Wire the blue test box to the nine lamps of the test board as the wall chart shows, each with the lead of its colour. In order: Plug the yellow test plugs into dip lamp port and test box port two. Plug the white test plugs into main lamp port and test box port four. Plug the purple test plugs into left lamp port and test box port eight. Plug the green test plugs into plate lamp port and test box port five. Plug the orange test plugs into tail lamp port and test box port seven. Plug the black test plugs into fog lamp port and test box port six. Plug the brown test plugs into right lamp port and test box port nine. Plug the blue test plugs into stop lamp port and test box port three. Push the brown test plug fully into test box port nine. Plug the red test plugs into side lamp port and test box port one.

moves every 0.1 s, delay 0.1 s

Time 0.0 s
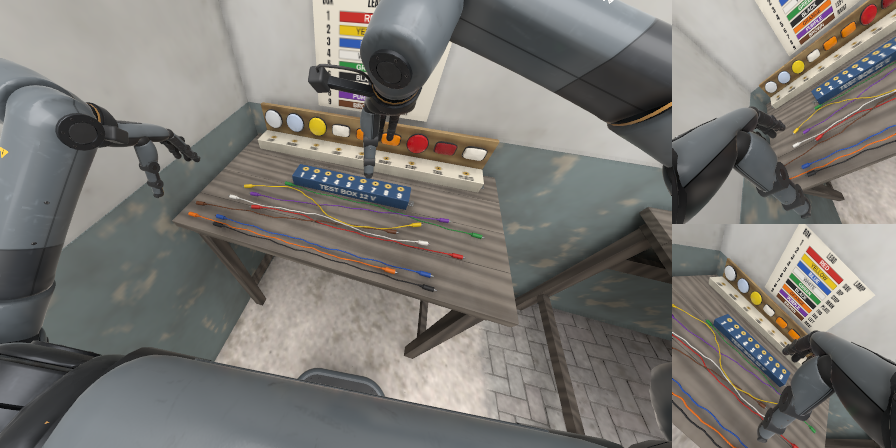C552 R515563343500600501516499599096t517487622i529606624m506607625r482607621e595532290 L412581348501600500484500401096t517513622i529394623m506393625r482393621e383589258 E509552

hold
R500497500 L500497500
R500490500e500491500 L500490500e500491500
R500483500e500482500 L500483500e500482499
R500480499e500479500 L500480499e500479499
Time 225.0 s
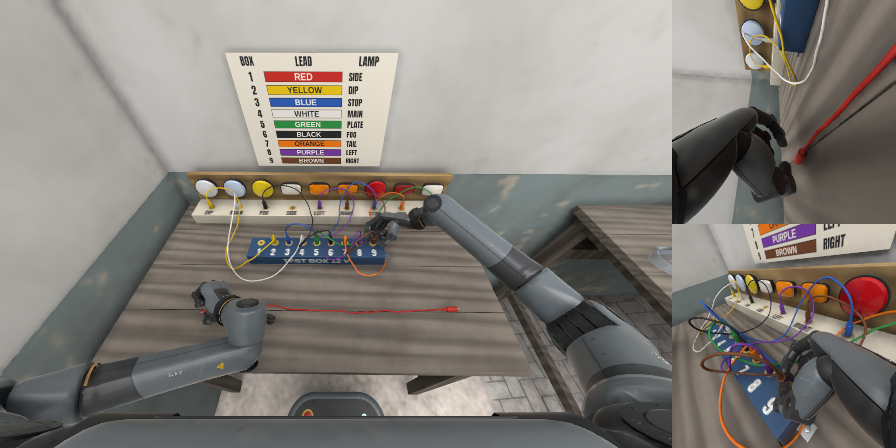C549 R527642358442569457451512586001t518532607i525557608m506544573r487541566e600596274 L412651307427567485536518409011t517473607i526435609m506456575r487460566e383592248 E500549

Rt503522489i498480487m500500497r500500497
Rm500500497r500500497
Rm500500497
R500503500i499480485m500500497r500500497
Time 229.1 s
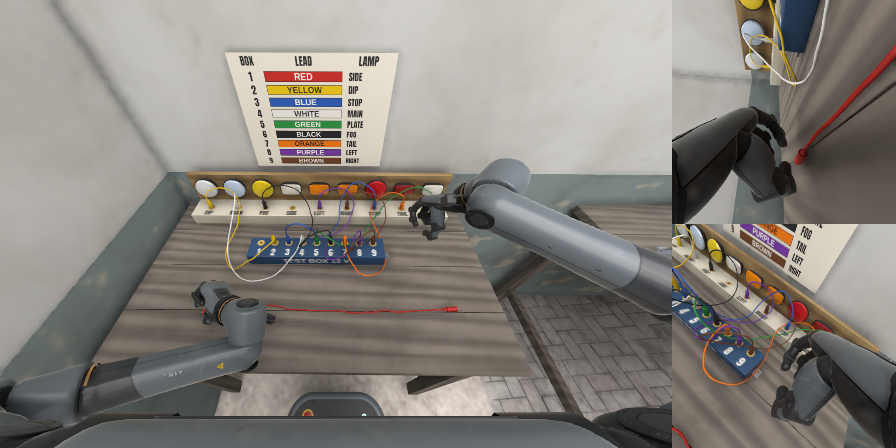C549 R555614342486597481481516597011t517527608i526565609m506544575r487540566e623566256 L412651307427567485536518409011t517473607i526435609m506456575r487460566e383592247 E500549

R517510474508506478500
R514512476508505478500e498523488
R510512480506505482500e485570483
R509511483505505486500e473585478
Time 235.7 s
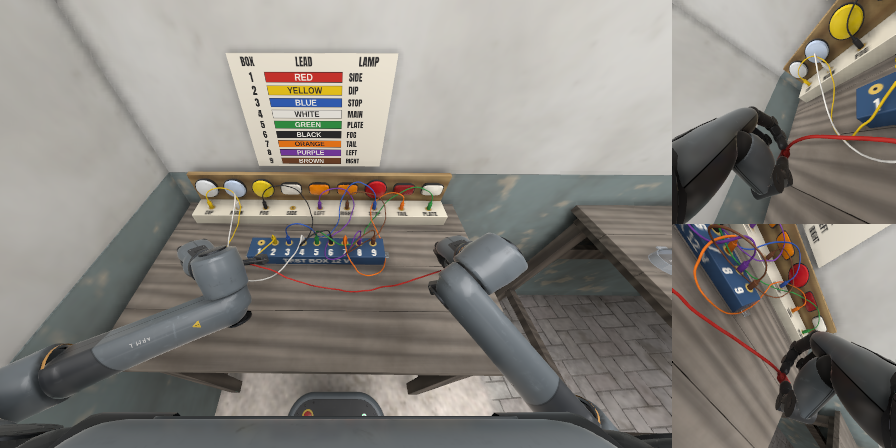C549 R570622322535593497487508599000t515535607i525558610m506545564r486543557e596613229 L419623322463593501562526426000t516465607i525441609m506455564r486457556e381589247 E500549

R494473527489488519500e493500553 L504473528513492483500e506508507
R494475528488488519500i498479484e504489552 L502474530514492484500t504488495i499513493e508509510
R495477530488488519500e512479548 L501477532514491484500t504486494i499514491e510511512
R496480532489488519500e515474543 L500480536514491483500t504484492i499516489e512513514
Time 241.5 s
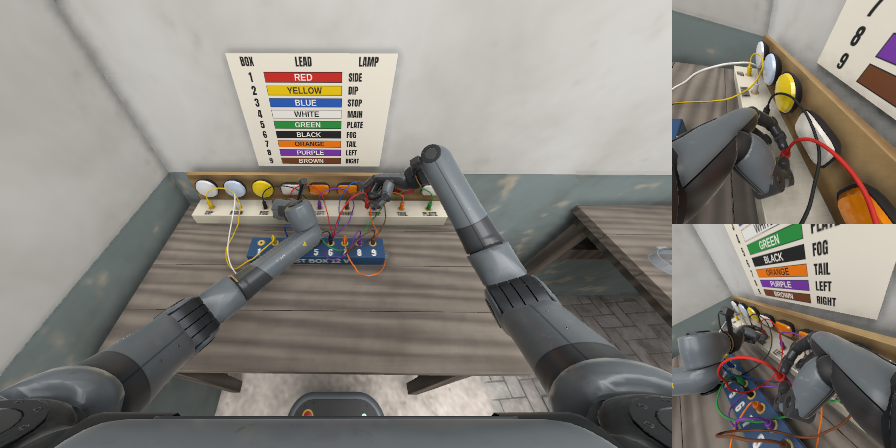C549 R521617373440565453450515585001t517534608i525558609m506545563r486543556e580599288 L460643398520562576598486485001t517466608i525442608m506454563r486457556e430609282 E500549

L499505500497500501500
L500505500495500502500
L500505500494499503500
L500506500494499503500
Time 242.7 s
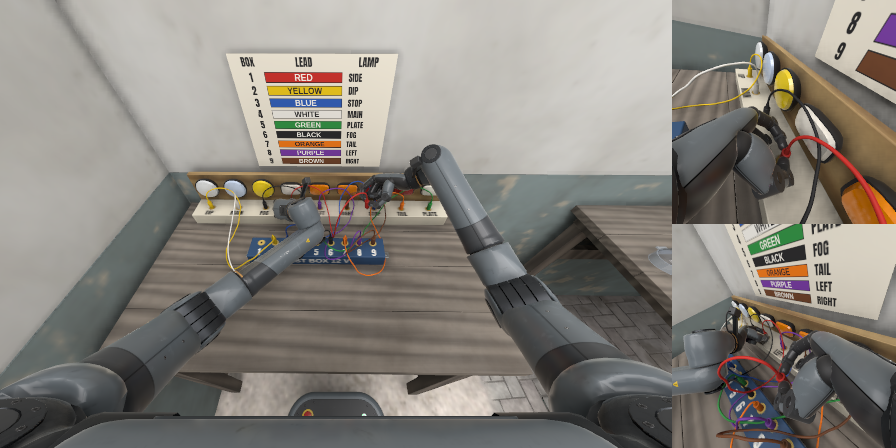C549 R522617373440565454450515585001t517534608i525558609m506545563r486543556e580599289 L460644399517568571599490487001t517466608i525442608m506454563r486457556e433608285 E500549

R499502503 L499513500
L502513499
L501510499e499499501
L499507500
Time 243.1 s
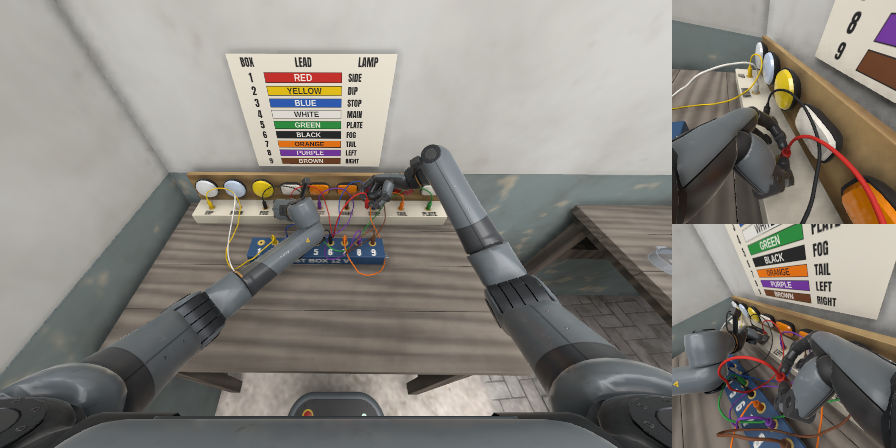C549 R521617373440565454450515585001t517534608i525558609m506545563r486543556e580599289 L460645399517568571599490487001t518465608i525441608m506454563r486457556e433608284 E500549

hold
hold
hold
hold
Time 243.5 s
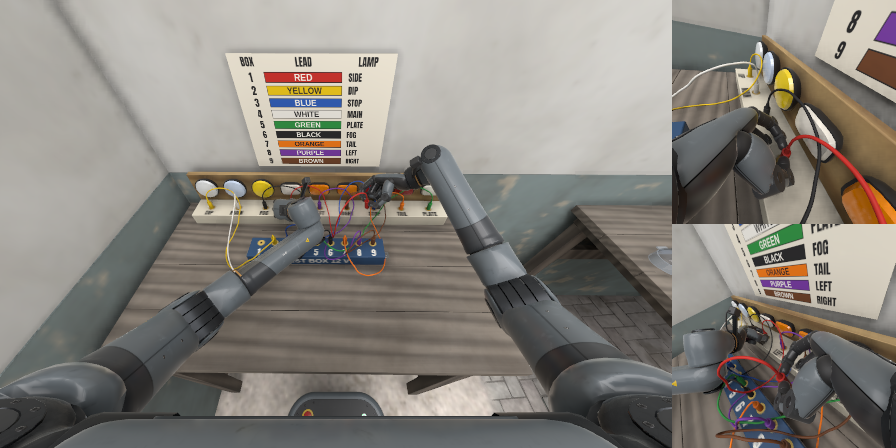C549 R521617373440565453450515585001t517534608i525558609m506545563r486543556e580599288 L460645399517568571599489487001t518466608i525441608m506454563r486457556e432608285 E500549

L499503500t501488494i499511494
L500500500500500500500t500499500i500501500
L500500500t500501500i500499500
L500499500t500502500i500498500
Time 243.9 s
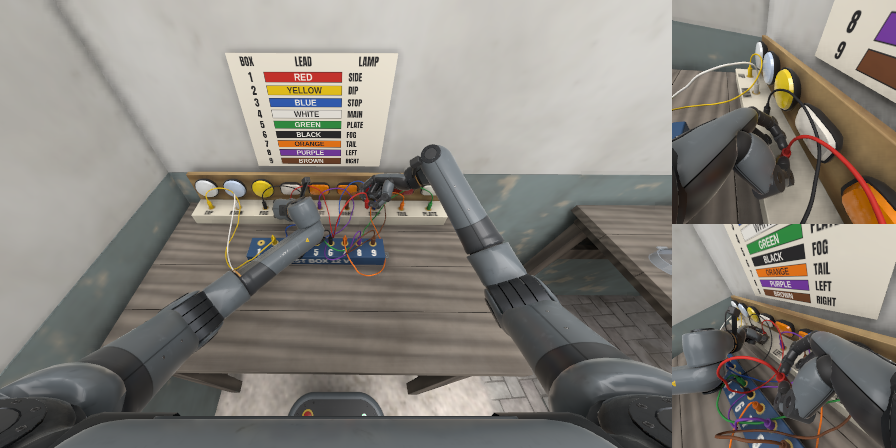C549 R521618373440565453450515585001t517534608i525558609m506545563r486543556e580599288 L460644398517568571599489487002t518466608i525441609m506454563r486457556e432608284 E500549

Rt502511494 L499494498t500503500i500497500
R499500500 L498487496t500503500i500497500
R494500500 L495479488t500505500i500496500m500501504r500502504
R487500499 L491473479499501502500m500500506r500503506
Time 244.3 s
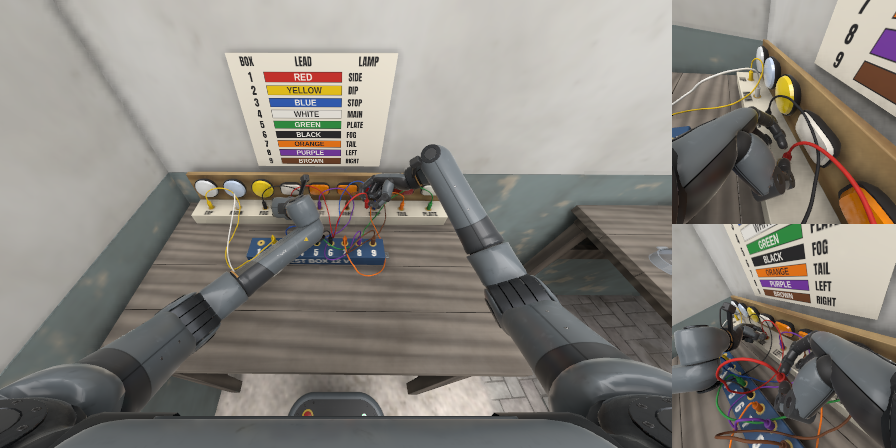C549 R521618373440565453450515585001t517534608i525558609m506545563r486543556e580599288 L460640396517568571599489487006t518469608i525438609m506455563r486457556e430608283 E500549

R476500498 L484468470496503506500i500498500m500500506r500503507
R466500497500499500500 L477466463492506510500m500500506r500501506e467500484
R455500497500499501500 L473465460490509513500i500499500m500501505r500500504e463496484
R447501498500499501500 L471465460488510514500m500501504e464493485
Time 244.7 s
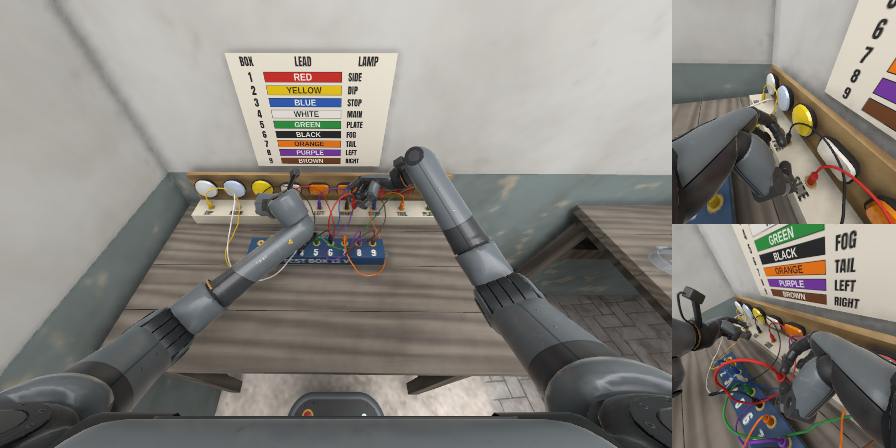C549 R509618372440564453449515585001t516534608i525558609m506545563r486543556e576600289 L452627382514575564598499481011t518472608i526435609m506455571r487460564e420610277 E500549

R442501497499499501500 L471465460487510516500m500501503r500500502e465489486
R441502496499499501500t503513494i499488493 L471467461487511517500r500500501e466485487
R441502496t504515492i499486491 L472471464486511517500e468483488
R440502495500499501500t504517491i499484490e476490511 L473476467486511518500e470481489
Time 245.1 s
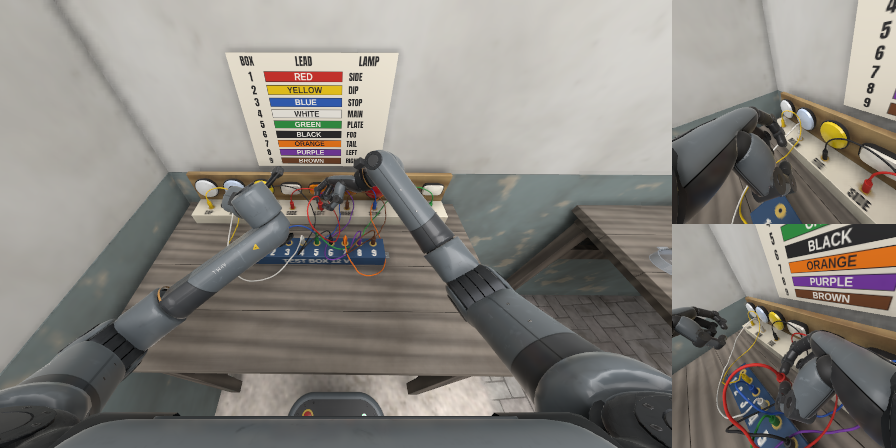C549 R484618371440563450447515583000t516534608i525558610m506545563r486543556e564599293 L438612364503588548592516464011t518473608i526435609m506456575r487460567e404605270 E500549

R440503495t505519489i499482487e481483515 L475481470486512518500
R441504495500500501500t506521488i499481486e481479517 L477485473486512518500
R444506495499500501500t506522487i498480485e473482513 L478488476486511518500
R449508494e466488506 L479491479486511517500
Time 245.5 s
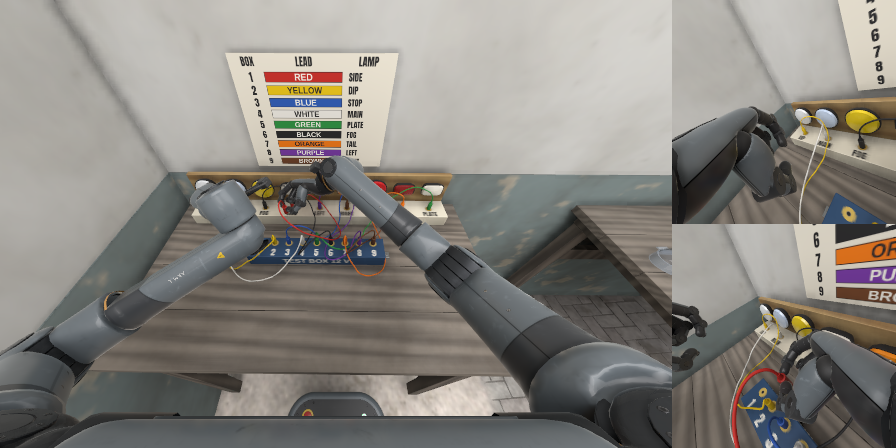C549 R457620368440562449445515582000t515535607i525558610m506545563r486543556e554593299 L427605351485594530577530444011t518473608i526435609m506456575r487460567e391596264 E500549

R461514490500500501500e473497499 L480494481486511517500
R476520488 L482496482486511517500
R490524490 L484498483486511518500
R498523492t507520489i499481486 L485499484487511518500
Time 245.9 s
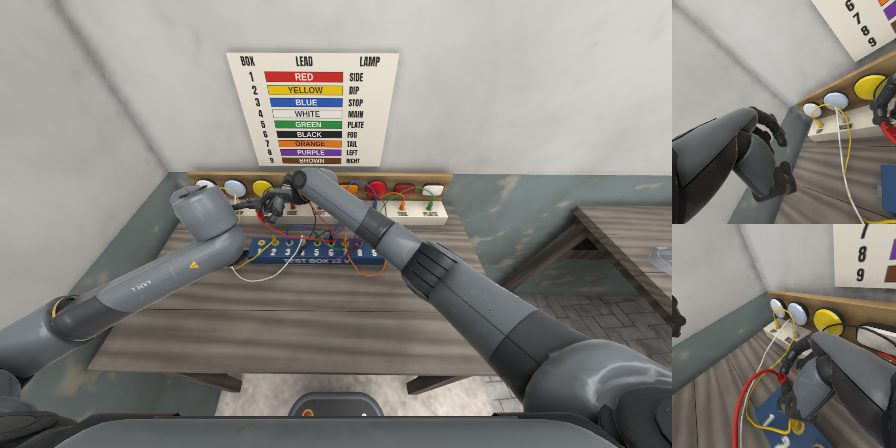C549 R442626364440561448444515582000t515535607i525558610m506545563r486543556e543590300 L417603342464592515558535426011t518473608i526435609m506456575r487460567e383587259 E500549

R501518496t506516491i499484489m500501499r500501499 L484502485487511517500
R500511498t505511494i499488492 L483505485486511516500
R500506499t505510495i499490493 L482509485487511516500
L483513485488511516500
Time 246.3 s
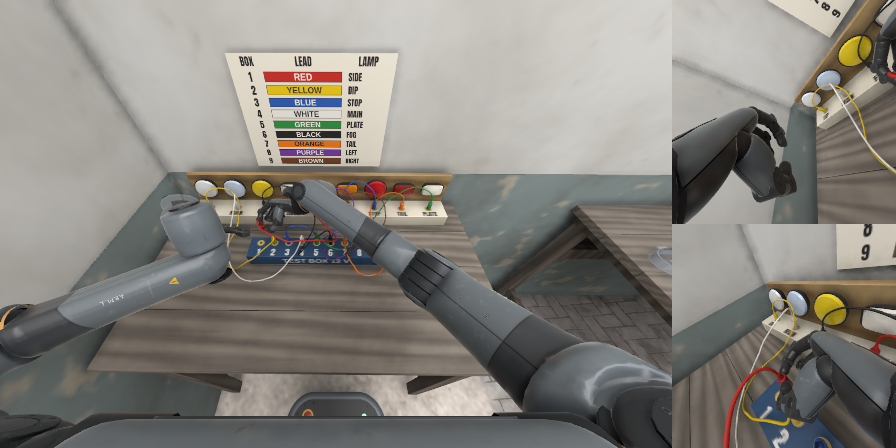C549 R442633362440561448445515582000t515535607i525558610m506546562r486544555e541593297 L409604335443582505535530411011t518473608i526435609m506456575r487460567e376576253 E500549

Rm500499501r500500501 L486518486489509514500
L488523489491507512500e495487491
L491526492494505508500
L494525495496503504500
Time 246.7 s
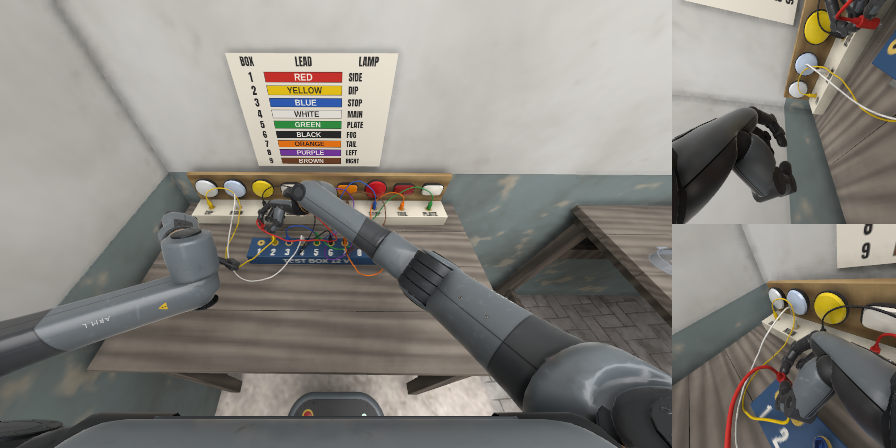C549 R442634363440561448445515582000t516535608i525558609m506545563r486544556e541593297 L402612330427569503517521404011t518473608i526435609m506456575r487460567e372568247 E500549

L497520498498502502500
L499513499
L500506500
L501502500
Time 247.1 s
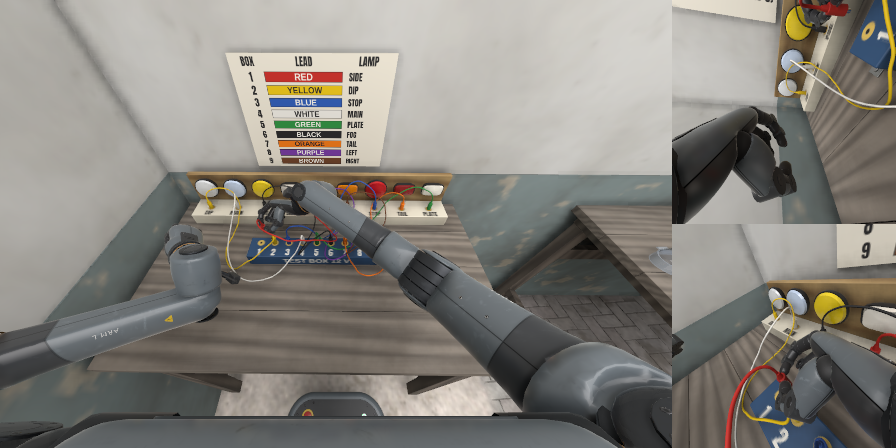C549 R442634362440561448445515582000t516535608i525558609m506545563r486544556e541593297 L401620329426567503514519403011t518473608i526435609m506456575r487460567e373570246 E500549

hold
hold
hold
R497500496
R493502493499500500500
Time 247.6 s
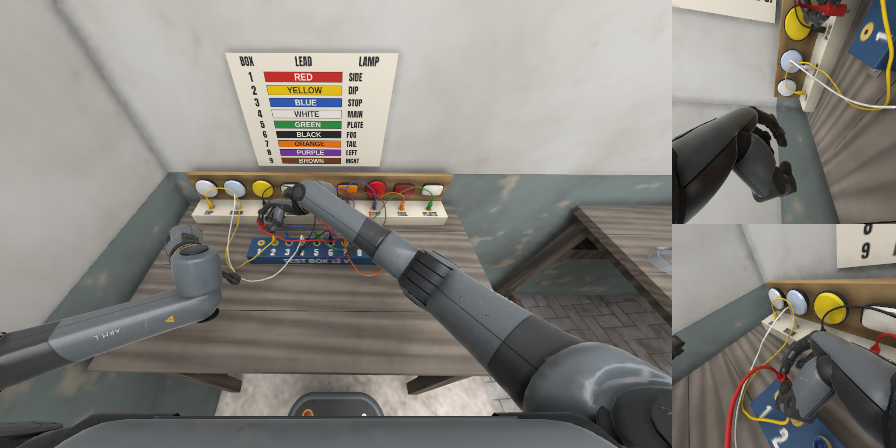C549 R442634362440561448445515582000t516535608i525558609m506545563r486544556e541593297 L401620329426567503514519403011t518473608i526435609m506456575r487460567e373570246 E500549

R491504491
R491507490499500499500
R493510491
R495511494
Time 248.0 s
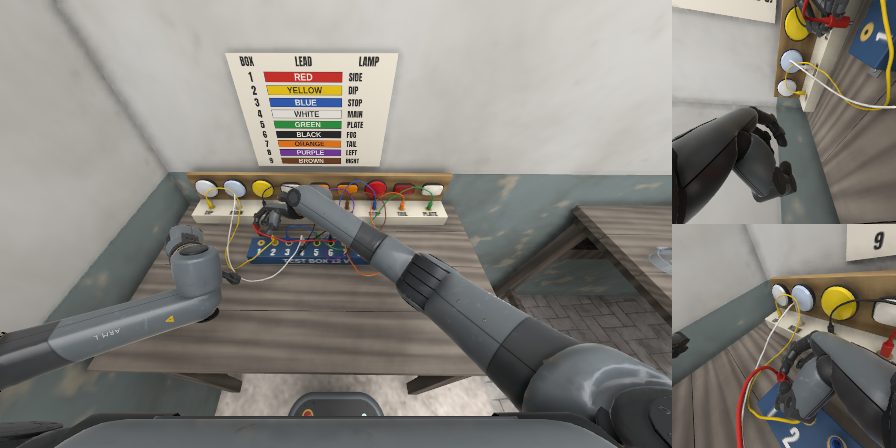C549 R439635359440560447445517582000t516535608i525558609m506545563r486544556e540594296 L401620329426567503514519403011t518473608i526435609m506456575r487460567e373570246 E500549

R498508497
R499506499
R500505500
R500504500
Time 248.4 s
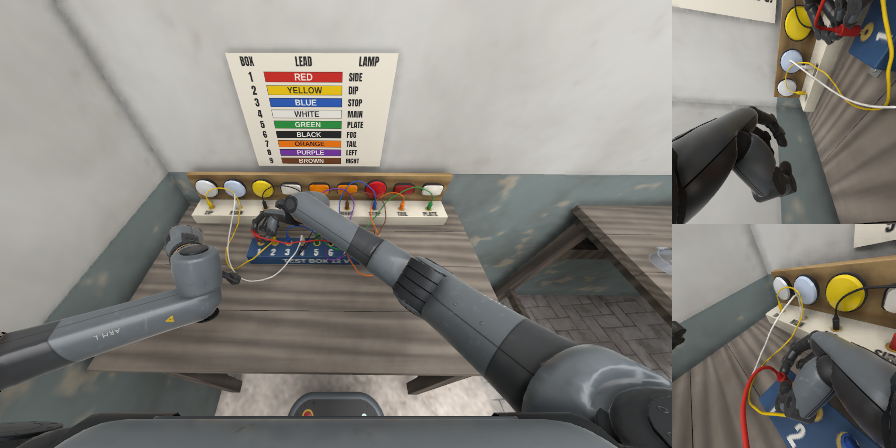C549 R437639357440560447445517582000t516535608i525558609m506545563r486544556e538595295 L401620329426567503514519403011t518473608i526435609m506456575r487460567e373570246 E500549

R500504500
R500504500e500496504
R500504500e501495506
R501505500e501497505
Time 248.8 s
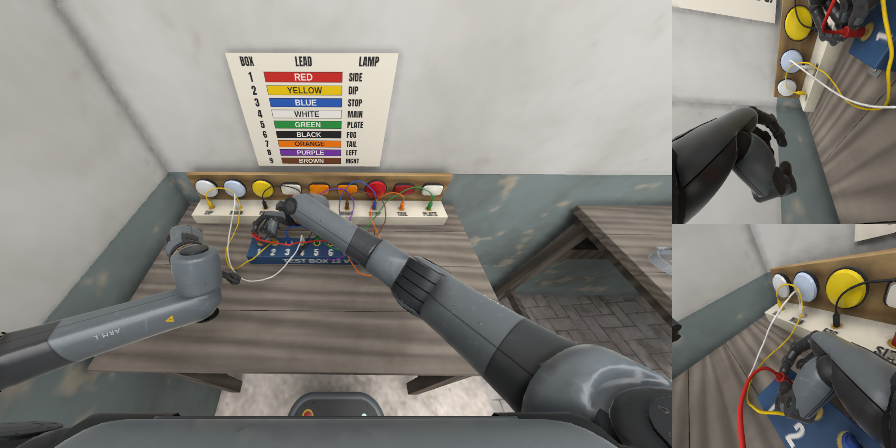C549 R437641357440560447445517582000t517535608i525558609m506545563r486544556e538595295 L401620329426567503514519403011t518473608i526435609m506456575r487460567e373570246 E500549

Rt504511495i499488493r500499500e500499502 L500500500
R502503501499500499500t504514493i499486491
Rt504516492i499484490
R501502500t504518490i499483488
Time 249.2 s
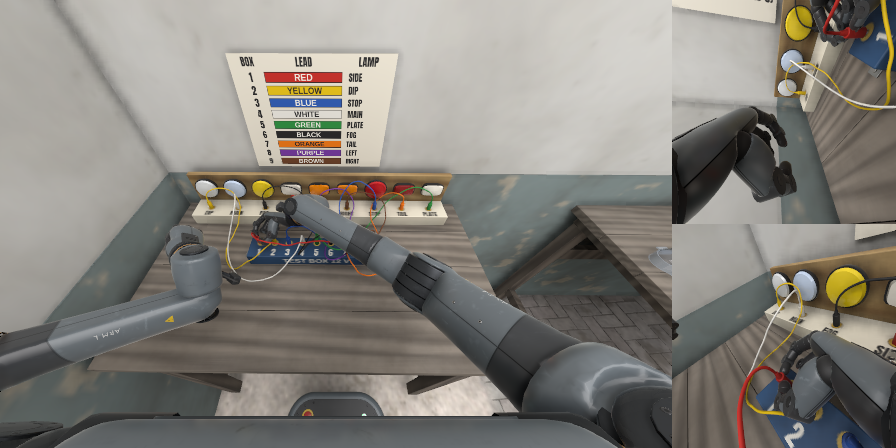C549 R437642358440560447445517582000t518534608i525558609m506545563r486543556e538593296 L401620329426567503514520403011t518473608i526435609m506456575r487460567e373570246 E500549

R501502500500500500500t504520489i499481487
Rt504522487i498479485
hold
Rt505522487
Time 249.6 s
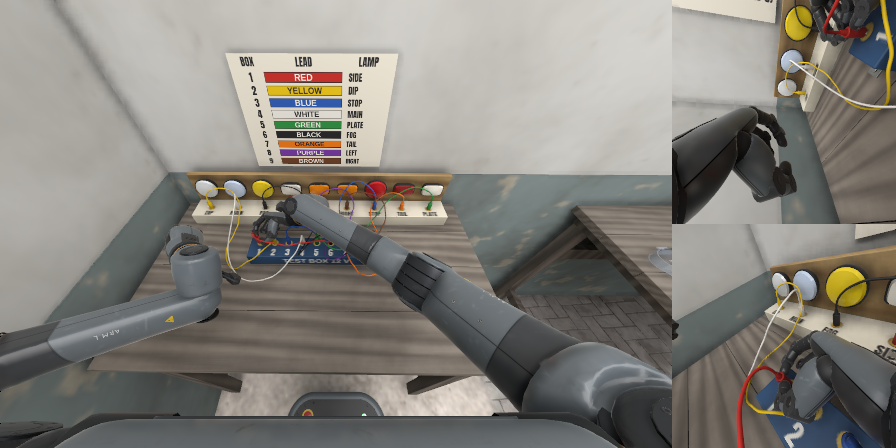C549 R437642357440560447445517582000t517535608i525558609m506545563r486543556e538593296 L401620329426567503514520403011t518473608i526435609m506456575r487460567e373570246 E500549

hold
hold
hold
hold
hold
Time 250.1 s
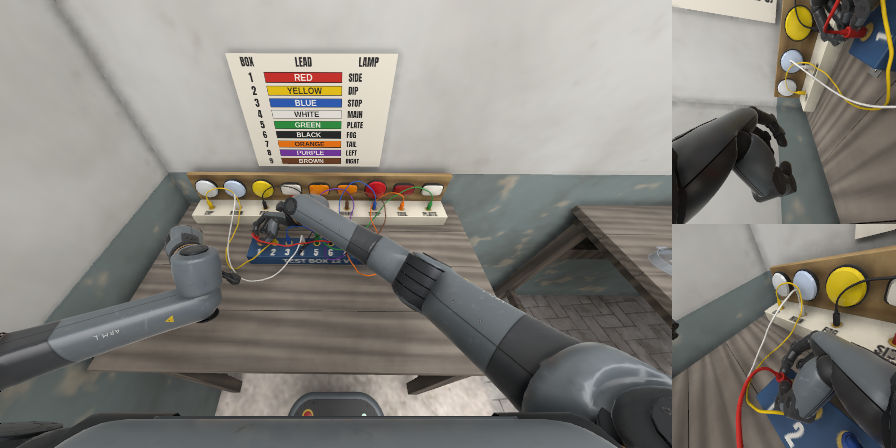C549 R437642357440560447445517582000t517535608i525557609m506545563r486543556e538593297 L401620329426567503514520403011t518473608i526435609m506456575r487460567e373570246 E500549

hold
hold
hold
hold
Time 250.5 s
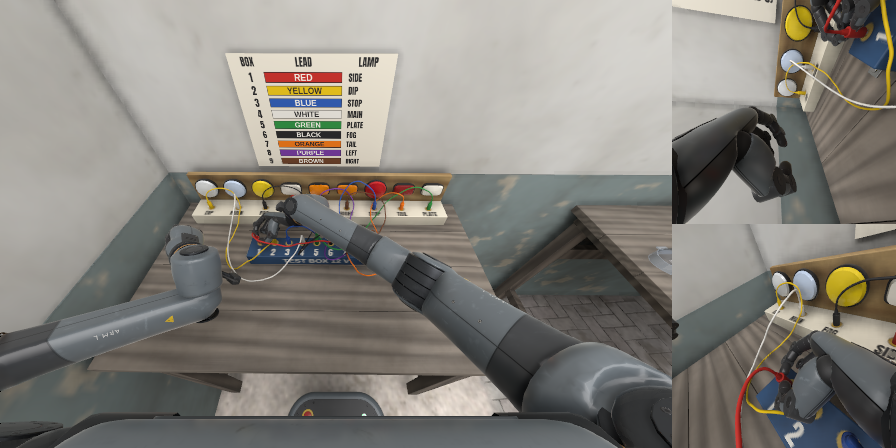C549 R437642357440560447445517581000t517535608i525557609m506545563r486543556e538593297 L401620329426567503514520403011t518473608i526435609m506456575r487460567e373570246 E500549

hold
hold
hold
hold
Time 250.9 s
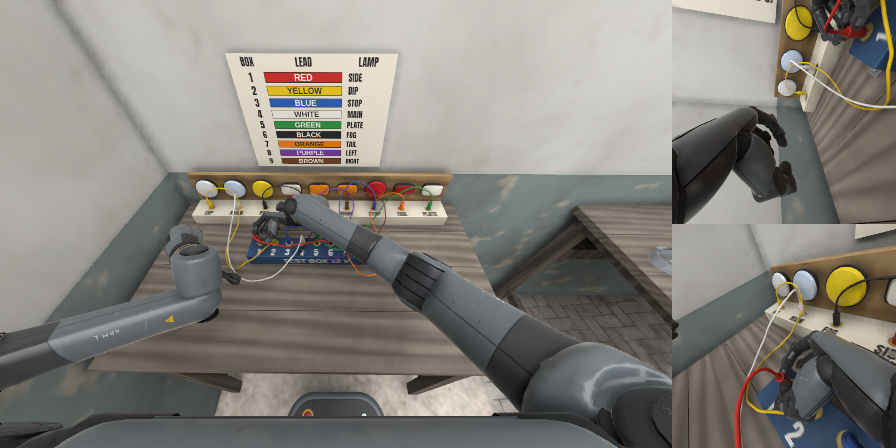C549 R437642357440560447445517581000t517534608i525556609m506545563r486543556e538593297 L401620329426567503514520403011t518473608i526435609m506456575r487460567e373570246 E500549

hold
R501503502500500499500
R502503503500500497500
R503504504500500496500
R504505505500500497500
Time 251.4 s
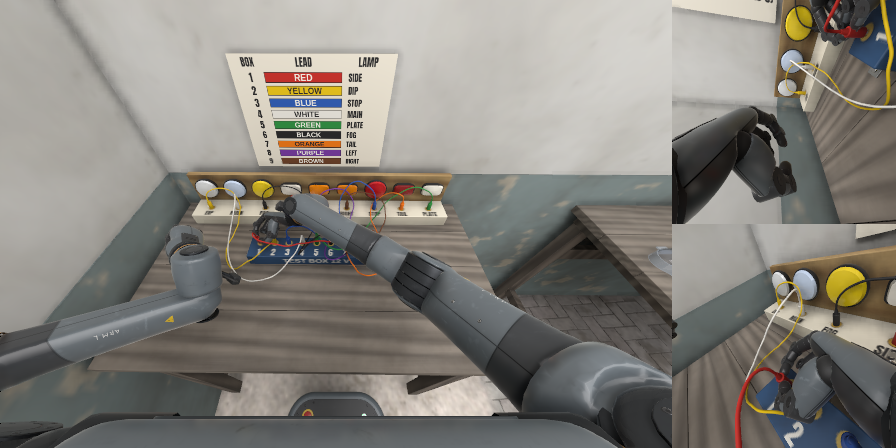C549 R437642358442561447445518581000t517534608i525556609m506545563r486543556e537593297 L401620329426567503514520403011t518473608i526435609m506456575r487460567e373570246 E500549

R504507505500500498500
R503508503
R502509502t504523486i499480485
R503511502
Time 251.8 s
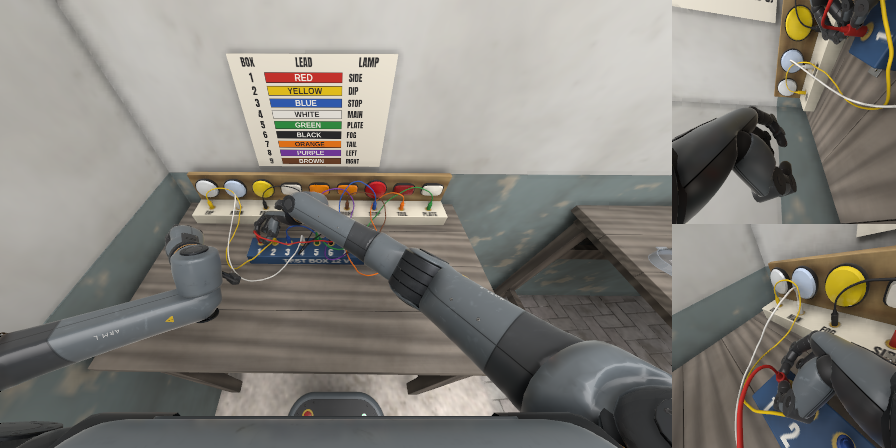C549 R438643359443563447445519581000t518534608i525556609m506545563r486543556e536592298 L401620329426567503514520403011t518473608i526435609m506456575r487460567e373570247 E500549

R503512502e501499502
R503513502e502498503
R503511502
hold
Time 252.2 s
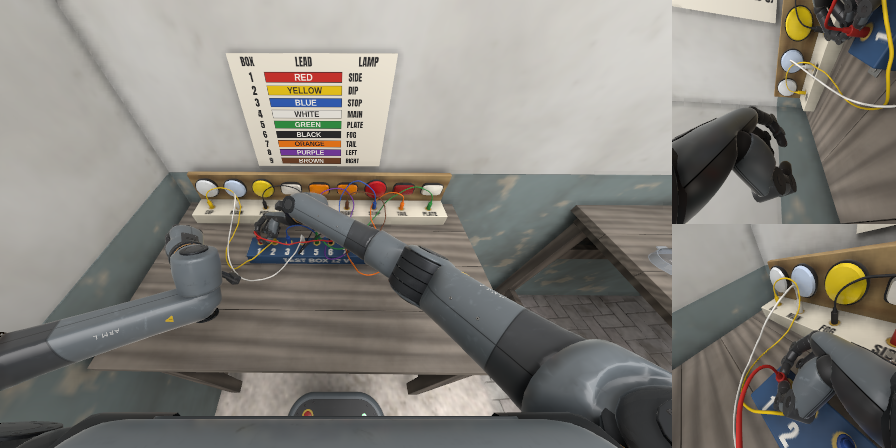C549 R437643359443563447445519581000t518534608i525556609m506545563r486543556e536590299 L401619329426567503514520403011t518473608i526435609m506456575r487460567e373570247 E500549

R503508502
R503506502
hold
hold
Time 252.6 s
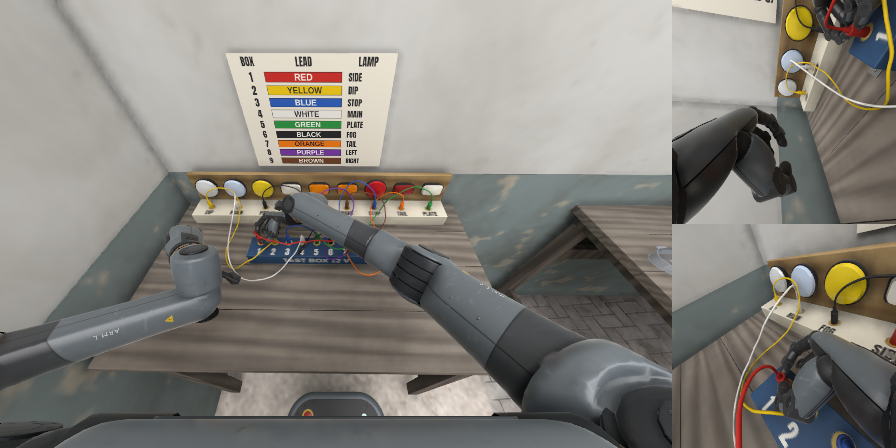C549 R438643359444563447445520581000t518534608i525556609m506545563r486543556e537590299 L401619329426567503514520403011t518473608i526435609m506456575r487460567e373570247 E500549

hold
R501503501t503521488i499482487m500500501r500500501
R500500500t501511494i499492494m500499505r500499504
Rt500498500i500504499m500499509r500497507
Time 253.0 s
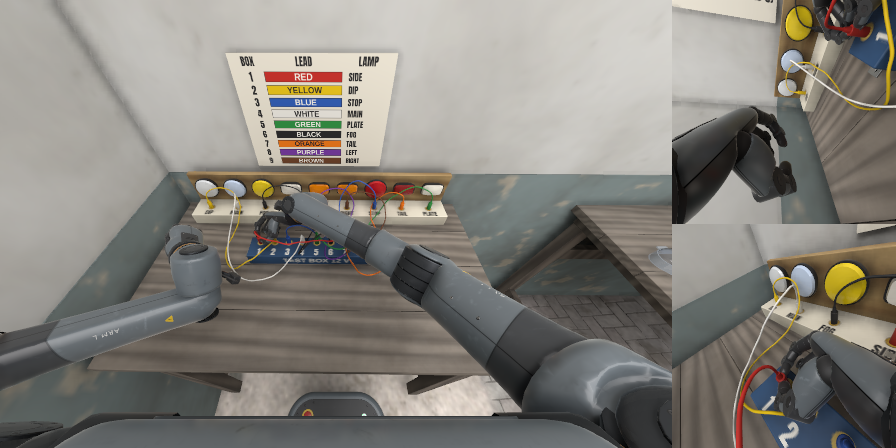C549 R438643359444563447446520581000t517534608i525557609m506545564r486543557e537590299 L401619329426567503514520403011t518473608i526435609m506456575r487460567e373570246 E500549

R501499501t500493501i501509500m500501508r500499506
R503494503t500492501i501510500m500500506r500500506
R505488507t500493499i501507501m500500504r500500504
R508480516i500502500
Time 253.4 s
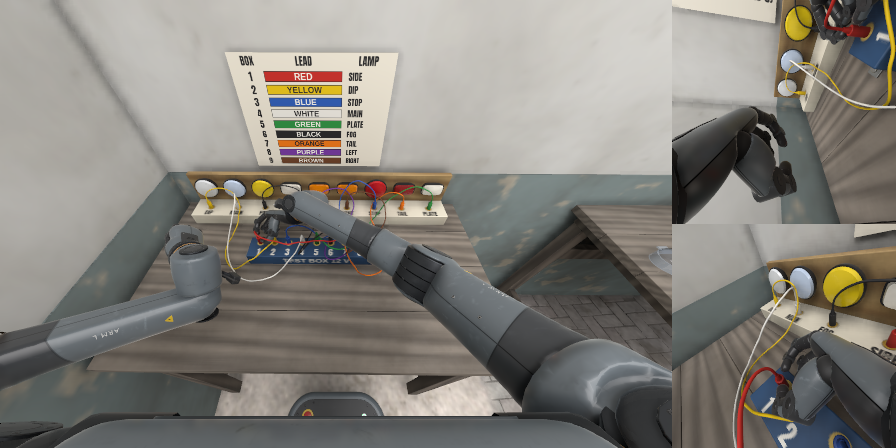C549 R438641359444563447446520581010t517528609i526565609m506544573r487541565e538590299 L401619329426567503514520403011t518473608i526435609m506456575r487460567e373570246 E500549

R510471523t500499499i500499500
R511458524t500501500
R512449520t500502500
R519451507502500497500
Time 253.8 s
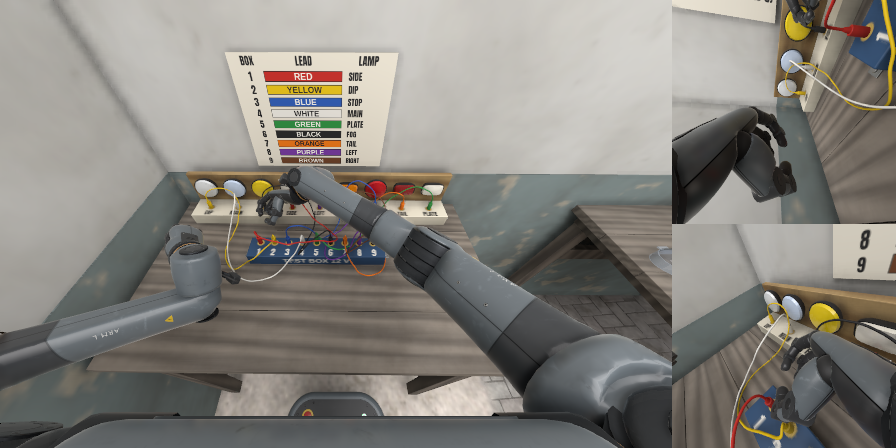C549 R443626369443563447446520581012t517526608i526565609m506544575r487540566e538583302 L401619329426567503514519403011t518473608i526435609m506456575r487460567e373570246 E500549

R528458494503502494500e548497507
R538466484503503491500
R548472478504504487500
R553477475505505485500
